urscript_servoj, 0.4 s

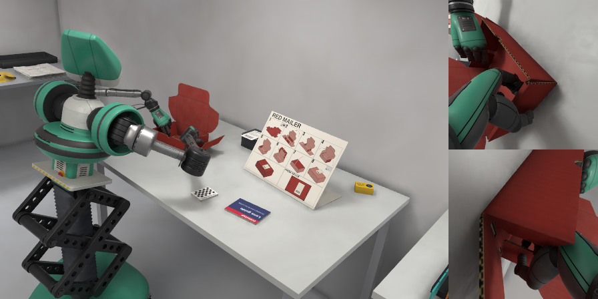R joints 68 52 -73 108 19 -28 -23, 639 -116 42, 89 -15 -44, 15 99 -5, 0, tips 18 35 107, 20 49 106, 6 45 62, -11 43 56, -22 42 51. L joints 91 44 -84 93 92 -58 -60, 584 106 33, 37 14 -92, 11 98 19, 29, tips 15 -27 123, 23 -72 125, 7 -70 124, -10 -40 64, -21 -39 58. Torso joints 177. Base. Camera -775 -1327 858, 73 55 -42, 62 -78 6
servoj([1.1829, 0.9108, -1.2742, 1.8802, 0.3353, -0.4974, -0.3963]) # right
rq_move(255) # right
set_thumb([0.018, 0.035, 0.107]) # right
set_index([0.020, 0.049, 0.106]) # right
set_middle([0.006, 0.045, 0.062]) # right
set_ring([-0.011, 0.043, 0.056]) # right
set_little([-0.022, 0.042, 0.051]) # right
servoj([1.5891, 0.7715, -1.4615, 1.6183, 1.6059, -1.0143, -1.0444]) # left
rq_move(179) # left
set_thumb([0.015, -0.027, 0.123]) # left
set_index([0.023, -0.072, 0.125]) # left
set_middle([0.007, -0.070, 0.124]) # left
set_ring([-0.010, -0.040, 0.064]) # left
set_little([-0.021, -0.039, 0.058]) # left
set_torso([0.177])
set_base([0.000, 0.000, 0.0000])

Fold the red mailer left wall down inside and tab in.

servoj([1.1824, 0.9078, -1.2726, 1.8798, 0.3305, -0.4974, -0.3957]) # right
set_thumb([0.018, 0.042, 0.103]) # right
set_index([0.020, 0.047, 0.105]) # right
set_middle([0.006, 0.045, 0.063]) # right
set_little([-0.021, 0.041, 0.051]) # right
servoj([1.6421, 0.7535, -1.5391, 1.6618, 1.4869, -1.0191, -0.9746]) # left
rq_move(167) # left
set_thumb([0.015, -0.023, 0.124]) # left
set_index([0.023, -0.070, 0.126]) # left
set_middle([0.007, -0.071, 0.125]) # left
set_ring([-0.010, -0.040, 0.065]) # left
set_little([-0.021, -0.039, 0.059]) # left
set_torso([0.176])
